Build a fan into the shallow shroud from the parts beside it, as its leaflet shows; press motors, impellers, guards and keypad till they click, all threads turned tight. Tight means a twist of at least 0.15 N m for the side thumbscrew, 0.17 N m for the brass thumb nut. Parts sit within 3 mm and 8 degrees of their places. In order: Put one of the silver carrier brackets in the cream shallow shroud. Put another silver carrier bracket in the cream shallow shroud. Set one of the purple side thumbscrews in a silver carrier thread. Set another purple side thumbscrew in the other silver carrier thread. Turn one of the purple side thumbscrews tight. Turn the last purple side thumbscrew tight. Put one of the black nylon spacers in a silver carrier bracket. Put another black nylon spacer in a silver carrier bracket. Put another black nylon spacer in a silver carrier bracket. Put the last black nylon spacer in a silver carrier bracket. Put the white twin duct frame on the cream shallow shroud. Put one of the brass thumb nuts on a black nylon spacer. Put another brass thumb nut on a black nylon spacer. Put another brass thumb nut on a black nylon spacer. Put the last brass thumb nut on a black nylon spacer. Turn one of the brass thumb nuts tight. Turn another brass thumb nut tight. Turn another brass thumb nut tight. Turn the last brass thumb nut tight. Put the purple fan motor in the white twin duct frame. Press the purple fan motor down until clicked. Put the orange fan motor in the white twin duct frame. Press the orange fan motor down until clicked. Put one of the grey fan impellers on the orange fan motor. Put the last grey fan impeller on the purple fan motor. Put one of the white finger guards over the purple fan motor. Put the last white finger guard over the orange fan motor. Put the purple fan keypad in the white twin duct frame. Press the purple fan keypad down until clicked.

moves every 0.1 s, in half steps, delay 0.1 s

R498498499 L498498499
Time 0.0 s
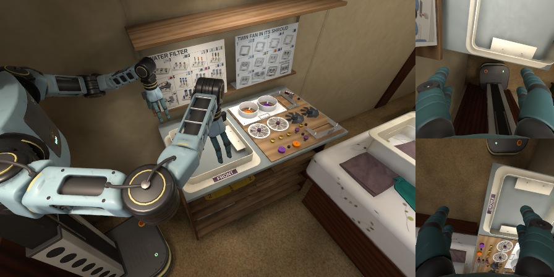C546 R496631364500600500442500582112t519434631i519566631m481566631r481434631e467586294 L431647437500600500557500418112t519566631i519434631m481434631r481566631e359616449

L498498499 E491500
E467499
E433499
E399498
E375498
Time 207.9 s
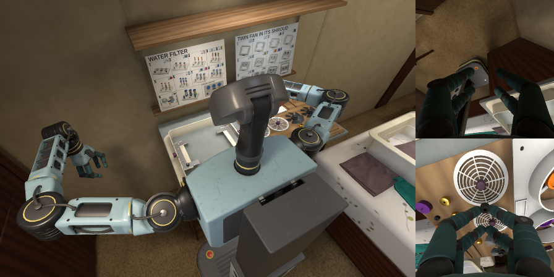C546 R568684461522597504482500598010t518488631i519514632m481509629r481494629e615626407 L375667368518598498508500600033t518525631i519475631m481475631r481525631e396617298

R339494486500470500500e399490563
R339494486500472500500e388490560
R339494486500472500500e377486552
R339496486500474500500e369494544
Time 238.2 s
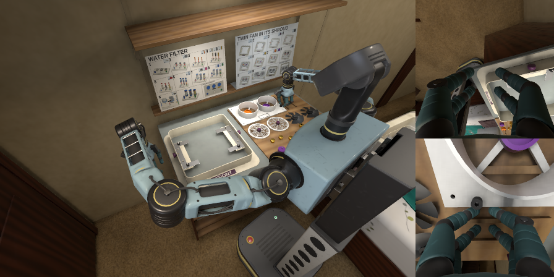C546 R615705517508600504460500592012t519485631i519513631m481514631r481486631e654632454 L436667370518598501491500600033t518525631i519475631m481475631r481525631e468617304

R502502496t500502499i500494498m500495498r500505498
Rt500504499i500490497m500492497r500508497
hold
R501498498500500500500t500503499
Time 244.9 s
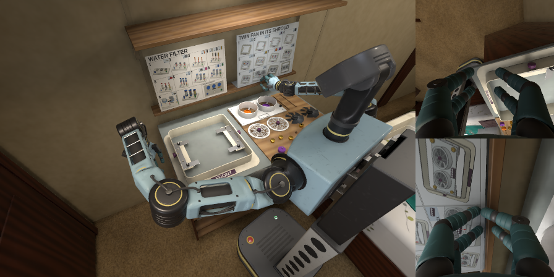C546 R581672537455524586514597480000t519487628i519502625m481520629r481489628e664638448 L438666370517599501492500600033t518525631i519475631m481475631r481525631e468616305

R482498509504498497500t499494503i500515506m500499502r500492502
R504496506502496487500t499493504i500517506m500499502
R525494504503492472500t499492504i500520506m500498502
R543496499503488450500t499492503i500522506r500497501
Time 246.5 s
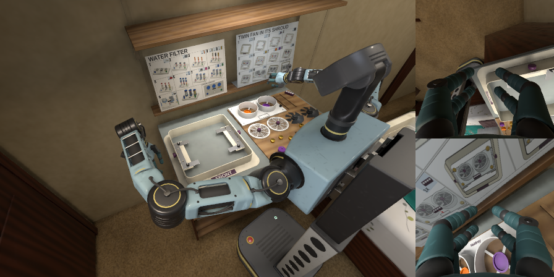C546 R593672533463555574585552504022t519481631i519519631m481519631r481481631e671624445 L436667369518598501491500600033t518525631i519475631m481475631r481525631e468617304

hold
hold
hold
hold
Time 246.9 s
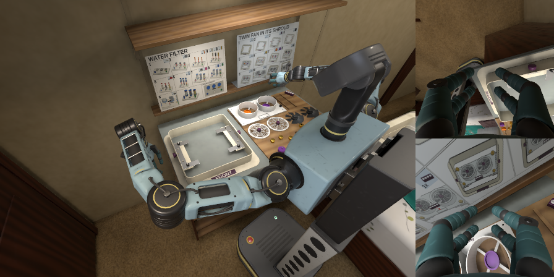C546 R595671533465558574589544508022t519481631i519519631m481519631r481481631e669616445 L436667369518598501491500600033t518525631i519475631m481475631r481525631e468617304

hold
hold
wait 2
R514498485493508510500
R530498468487518522500e538538477
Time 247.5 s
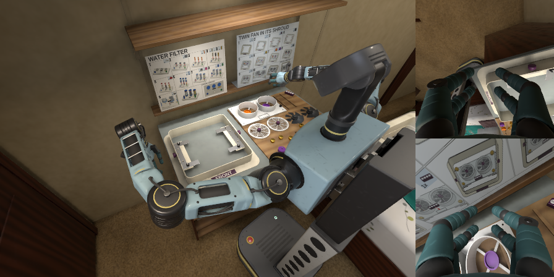C546 R595671533465558574590544507022t519481631i519519631m481519631r481481631e669616445 L436667369518598501491500600033t518525631i519475631m481475631r481525631e468617304

R549498446476534539500e564564456
R564500431468544551500
R576500420463554560500
R583498414459560564500e571570412
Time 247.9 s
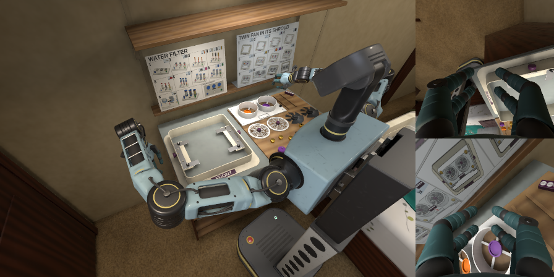C546 R601671526466561572580559488022t519481631i519519631m481519631r481481631e678624438 L436667369518598501491500600033t518525631i519475631m481475631r481525631e468617304

R585498411458564566500e565558403
R588498410458566566500e554554397
R588498410459568564500e546560391
R585498411460566563500e532564391
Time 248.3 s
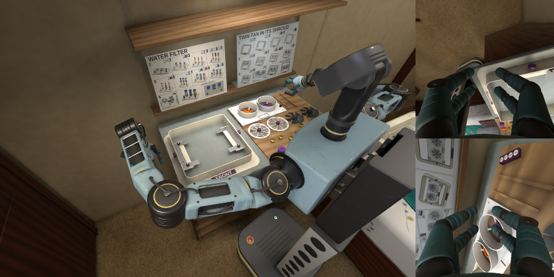C546 R615671512467565569542575449022t519481631i519519631m481519631r481481631e690636422 L436667369518598501491500600033t518525631i519475631m481475631r481525631e468617304

R578498416461564559500e521560396
R570500423465558552500e512552405
R557500435470550543500e505538422
R547500447476540535500e500532437
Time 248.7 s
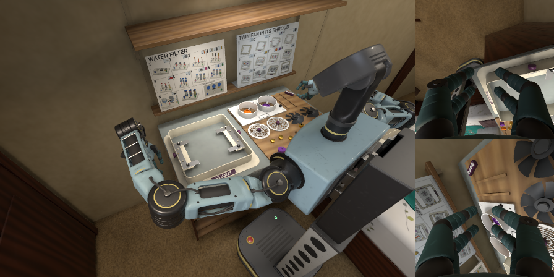C546 R629671497469569566493567426022t519481631i519519631m481519631r481481631e695646404 L436667369518598501491500600033t518525631i519475631m481475631r481525631e468617304

R530500468485526521500
hold
hold
hold
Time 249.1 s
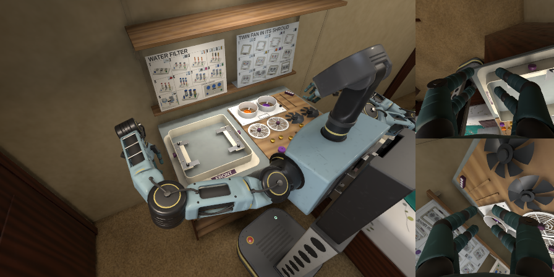C546 R635671491470571563469556423022t519481631i519519631m481519631r481481631e695651396 L436667369518598501491500600033t518525631i519475631m481475631r481525631e468617304

hold
R502496501501500503500
R497492510507504508500
R490486524513510518500
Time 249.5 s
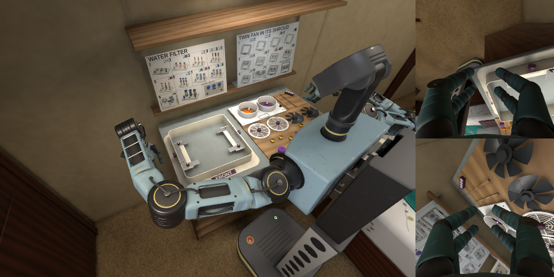C546 R635671491470571564469556423022t519481631i519519631m481519631r481481631e695651396 L436667369518598501491500600033t518525631i519475631m481475631r481525631e468617304

R481478538522514527500
R473466549529516539500e496510504
R464454554536516549500e493514505
R453440553541512561500e494516504
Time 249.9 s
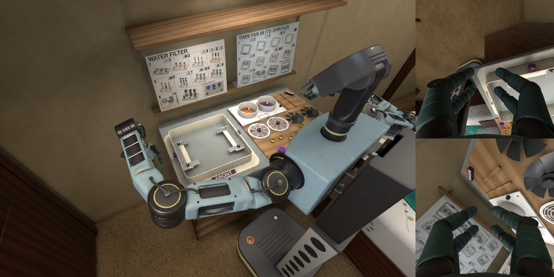C546 R631667498465557574453558433022t519481631i519519631m481519631r481481631e694652396 L436667369518598501491500600033t518525631i519475631m481475631r481525631e468617304

R443428543546506573500e488522505
R431414530552492575500e488522510
R422388521571470549500e493506528
R407370507594448514500e498484553
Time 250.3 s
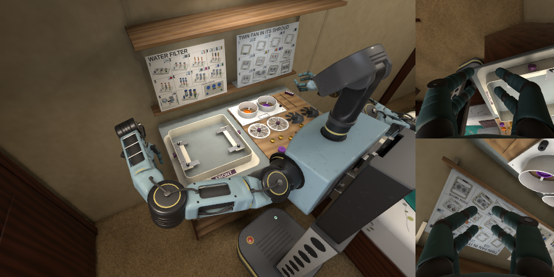C546 R621653506451519585430550449022t519481631i519519631m481519631r481481631e693655398 L436667369518598501491500600033t518525631i519475631m481475631r481525631e468617304

R384378478609430479500e499464573
R362420435609412456500e495458582
R356488394599394436500e491448585
R366558366595382409500e484442590
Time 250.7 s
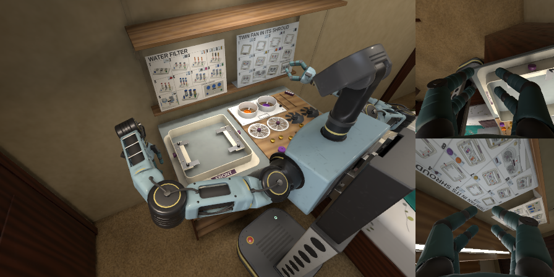C546 R600634501420481557455582465022t519481631i519519631m481519631r481481631e692651408 L436667369518598501491500600033t518525631i519475631m481475631r481525631e468617304

R396610356601376387500e476428597
R446648368608372373500e464418603
R512664401603374366500e459410596
R578656447591380364500
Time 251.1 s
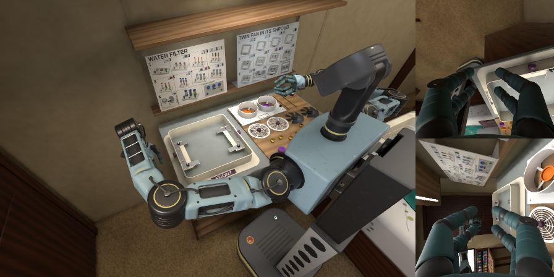C546 R584653476404527490525596516022t519481631i519519631m481519631r481481631e689641423 L436667369518598501491500600033t518525631i519475631m481475631r481525631e468617304

R629622493574394365500
R656576529560412371500e448414559
R660530551547430380500e451420549
R648492558538448394500e457428537
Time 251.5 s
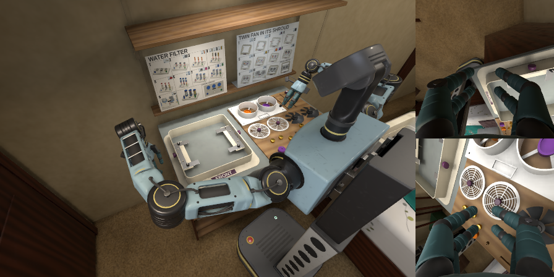C546 R605674475463589474552543574022t519481631i519519631m481519631r481481631e682627435 L436667369518598501491500600033t518525631i519475631m481475631r481525631e468617304

R625470554527462411500e462436528
R593462542519476431500
R562468529513486453500
R533480514
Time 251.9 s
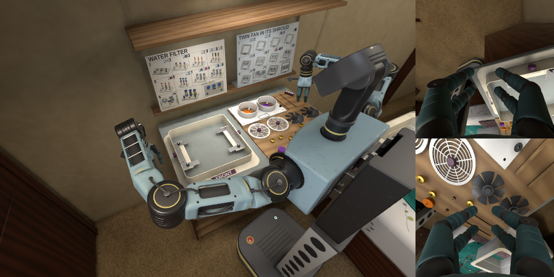C546 R626671484514598486547506588022t519481631i519519631m481519631r481481631e676617440 L436667369518598501491500600033t518525631i519475631m481475631r481525631e468617304

R513490504504496488500
R504496500
hold
hold
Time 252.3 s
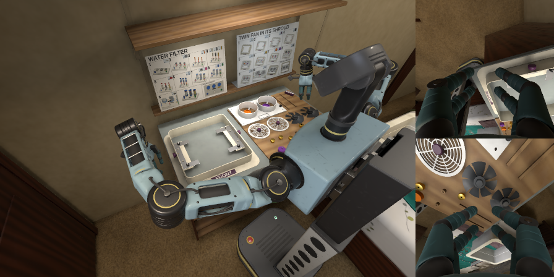C546 R629669485522597489545500589022t519481631i519519631m481519631r481481631e674615440 L436667369518598501491500600033t518525631i519475631m481475631r481525631e468617304

R489510517
R474522538e462490528
R454538569e427494551
R438552588e407508561
R433566594e393518562
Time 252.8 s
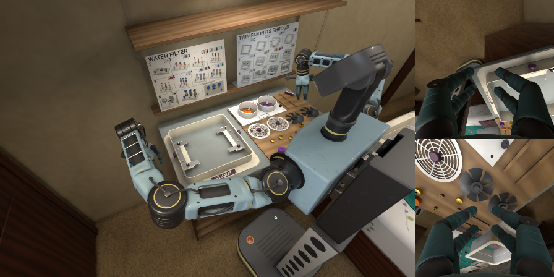C546 R625672491522597489545500589022t519481631i519519631m481519631r481481631e669613444 L436667369518598501491500600033t518525631i519475631m481475631r481525631e468617304

R436576587e390522554
R451574567
R464564549
R479542528
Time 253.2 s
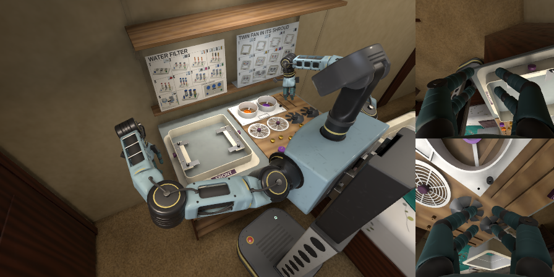C546 R614684506522597488545501589022t519481631i519519631m481519631r481481631e650616454 L436667370518598501491500600033t518525631i519475631m481475631r481525631e468617304

hold
hold
hold
hold
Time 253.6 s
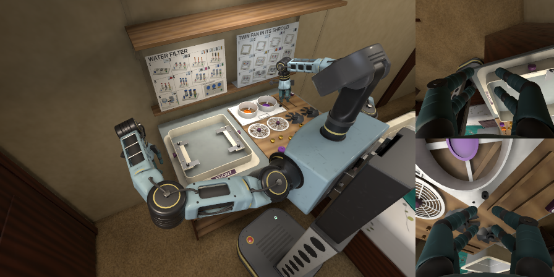C546 R612689509522597489545500589022t519481631i519519631m481519631r481481631e645618456 L436667369518598501491500600033t518525631i519475631m481475631r481525631e468617304

R503516499
R503534499
R503552499
R503556499t500505500i500495500m500496500r500504500
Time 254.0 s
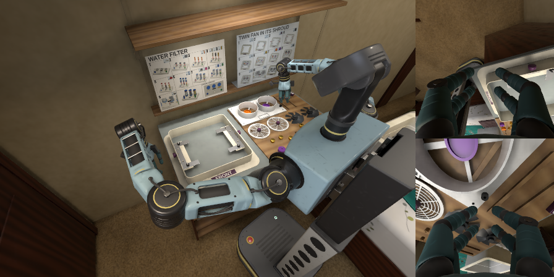C546 R612691509522597489545500589022t519481631i519519631m481519631r481481631e645619456 L436667369518598501491500600033t518525631i519475631m481475631r481525631e468617304

R503552499
R503540499502500501500t500505500m500496500r500504500
R503522499t500505500i500495500m500496500r500504500
Rm500496500r500504500
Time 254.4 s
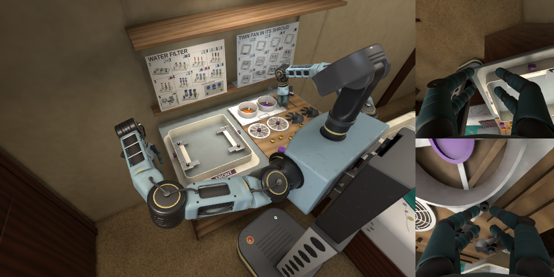C546 R612700510522597489545500589013t519486631i519515631m481516631r481484631e643623457 L436667369518598501491500600033t518525631i519475631m481475631r481525631e468617304

R503504499t500501500i500499500m500498500r500502500
Rt500503498i500494497m500496498r500504498
R503504499t500504498i500491496m500495497r500505497
Ri500490497m500494498r500506498
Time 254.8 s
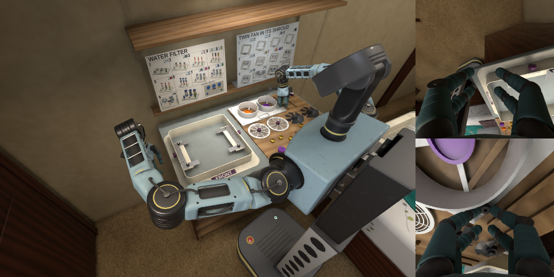C546 R612701510521597490545500589012t518487631i519515632m481512631r481488630e643623457 L436667369518598502491500600033t518525631i519475631m481475631r481525631e468617304

R504494493t500504499i500491497m500496499r500504499
R504476487500502500500
R491458469502512501500e529486492
R469446442504526502500i500493498m500501500r500499500
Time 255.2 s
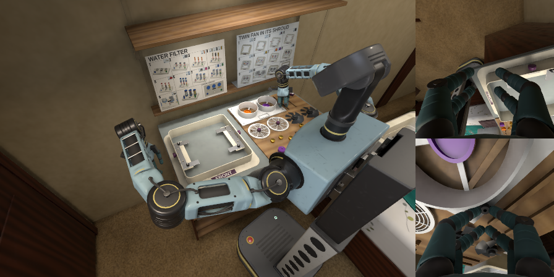C546 R612699509521597490545500589011t519487631i519514631m481508629r481493629e646622456 L436667370518598501491500600033t518525631i519475631m481475631r481525631e468617304

R439448420507546504500t500504499i500494498
R412456409508562506500i500493498
R388466406508572506500t500505499i500492497m500499500r500501500
R376474409505578507500t500505498
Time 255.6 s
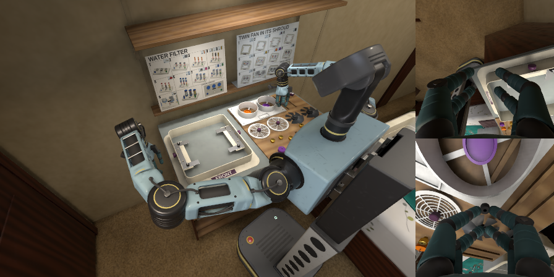C546 R604692498517598490563497578011t519487631i519514631m481508629r481492629e650619454 L436667369518598501491500600033t518525631i519475631m481475631r481525631e468618304

R369480414504580506500
R364484418503582508500e440486512
R361488421501582507500e429486512
R360492423501584507500e421486510
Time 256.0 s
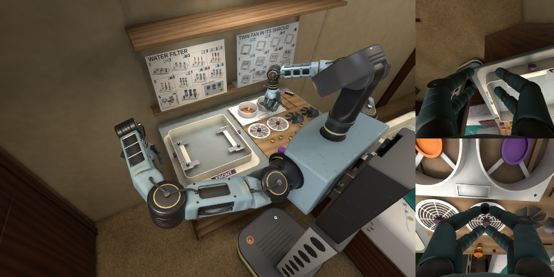C546 R582688483508599488591497542011t519487631i519514631m481508629r481493629e644617456 L436667369518598501491500600033t518525631i519475631m481475631r481525631e468618304

R360494427498584508500e414488506
R357496433496582507500
R355496436494580508500
R352498439492580507500
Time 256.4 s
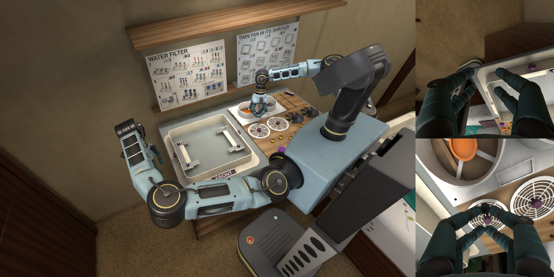C546 R558687471499599486600500495011t519487631i519514631m481508629r481493629e630615457 L436667369518598501491500600033t518525631i519475631m481475631r481525631e468617304

R351500445490580506500
R350502452490578506500
R356504461490570506500
R367506476490560506500
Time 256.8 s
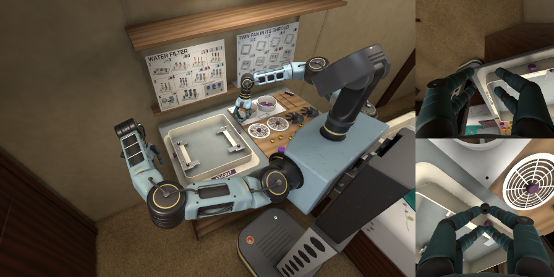C546 R533687462490598484587501451011t519487631i519514631m481508629r481493629e612616454 L436667369518598501491500600033t518525631i519475631m481475631r481525631e468617304

R394512489491544504500
R425522503496528504500
R459524506498514504500
hold
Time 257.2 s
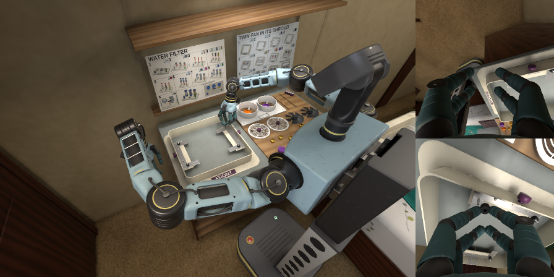C546 R513689459484597483570499429011t519487631i519514631m481508629r481493629e596621448 L436667369518598501491500600033t518525631i519475631m481475631r481525631e468617304

R496508503t500504499r500499500
Rt500503500i500494498m500502501r500498501
hold
Rt500503499
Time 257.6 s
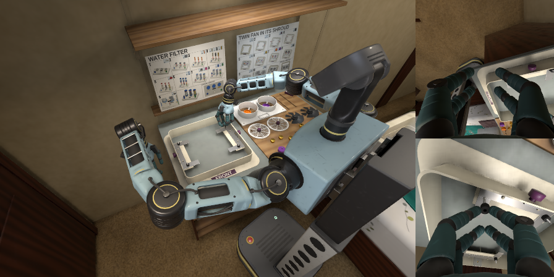C546 R511692460482597483568500427011t519487631i519514631m481508629r481492629e593623447 L436667369518598501491500600033t518525631i519475631m481475631r481525631e468617304

Rt500504498m500501500
hold
hold
R504496500
